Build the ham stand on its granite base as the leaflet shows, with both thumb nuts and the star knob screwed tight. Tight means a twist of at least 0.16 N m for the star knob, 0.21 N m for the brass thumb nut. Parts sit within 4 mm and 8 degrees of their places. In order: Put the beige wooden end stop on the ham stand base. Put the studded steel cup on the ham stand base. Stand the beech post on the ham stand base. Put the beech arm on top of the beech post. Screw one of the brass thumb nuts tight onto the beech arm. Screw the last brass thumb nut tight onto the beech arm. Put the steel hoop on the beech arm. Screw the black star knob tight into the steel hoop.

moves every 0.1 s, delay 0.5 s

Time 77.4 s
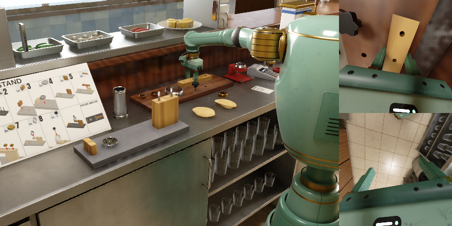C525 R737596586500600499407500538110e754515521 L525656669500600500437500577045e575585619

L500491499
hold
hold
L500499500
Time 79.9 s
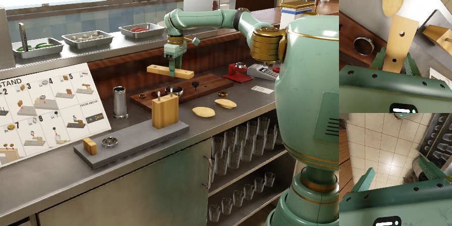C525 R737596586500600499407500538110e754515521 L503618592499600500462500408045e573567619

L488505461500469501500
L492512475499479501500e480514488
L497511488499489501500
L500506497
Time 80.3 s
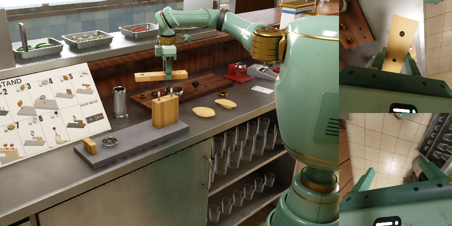C525 R737596586500600499407500538110e754516521 L496612566500600500528500404045e553567614

L500502500500500500500
hold
hold
hold
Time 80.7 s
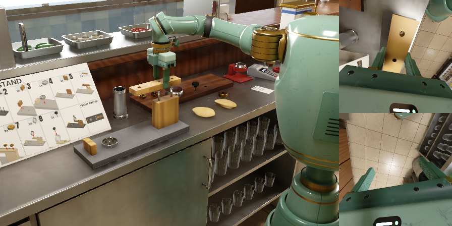C525 R737596586500600499407500538110e754516521 L491615550499600500565500424045e538572607

L501502500
L500505500
L500506500500501501500
L500506500
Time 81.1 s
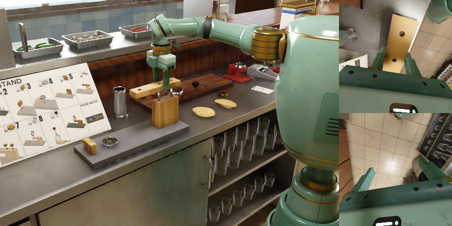C525 R737596586500600499407500538110e754515521 L491616550499600500566501425045e537573606

L500506500
L500506500
L500504500
hold
hold
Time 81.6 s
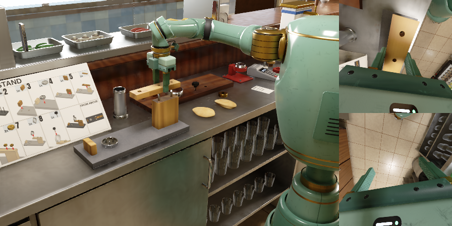C525 R737596586500600499407500538110e754515521 L491618550498600500565501424045e537575606

hold
L500502499500500500506
L500505499
L500508499
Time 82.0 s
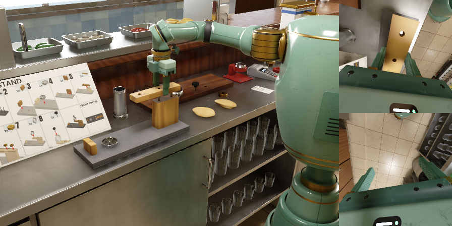C525 R737596586500600499407500538110e754515521 L491621550498600500565501424045e538577606

L500510500
L500510500
L501509500
L500507500
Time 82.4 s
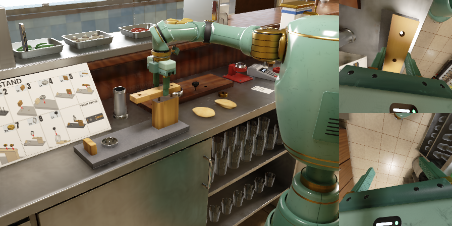C525 R737596586500600499407500538110e754515521 L491622550498600500565501424045e538577606

L500505499
hold
L500502500
hold
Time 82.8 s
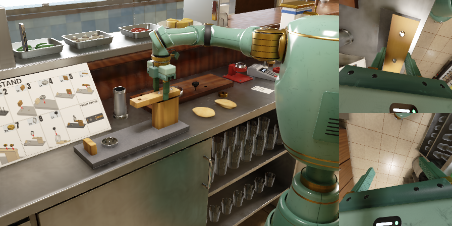C525 R737596586500600499407500538110e754515521 L491626550498600500565501424045e538580606

hold
L500503500500499500516
hold
hold
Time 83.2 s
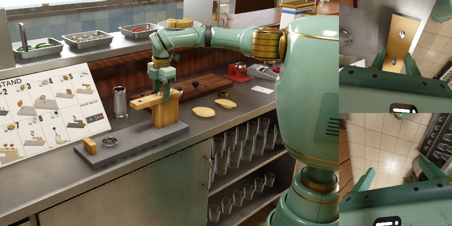C525 R737596586500600499407500538110e754515521 L491628550498600500565501424045e538582606

hold
L501498499
L500495499
L499490500500501500500
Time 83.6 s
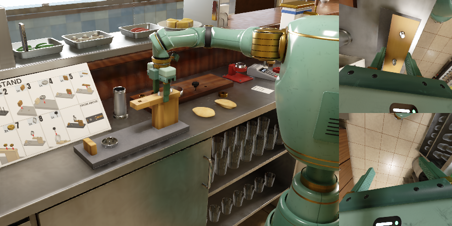C525 R737596586500600499407500538110e754515521 L491628550498600499565501424060e538582606

L499478502500503500500
L498467507500505500500
L492468524500509499500
L486476542500513499500
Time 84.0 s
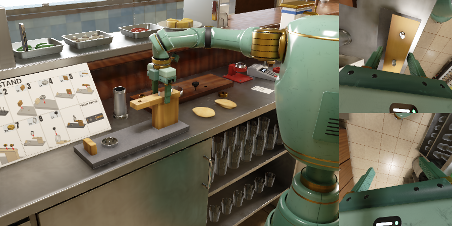C525 R737596586500600499407500538110e754515521 L491628550498600499565501424061e538583606

L482491552500515500500
L481504556500515500500
L481514555500514500500e510512505
L481520555501514500487
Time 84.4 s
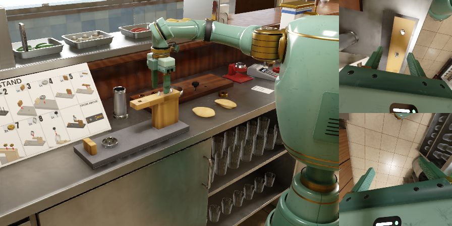C525 R737596586500600499407500538110e754515521 L490618553498600499561501421061e538576607

L482524553501515500500
L483527552501515500500
L483530550501514500500
L484534547502514500500
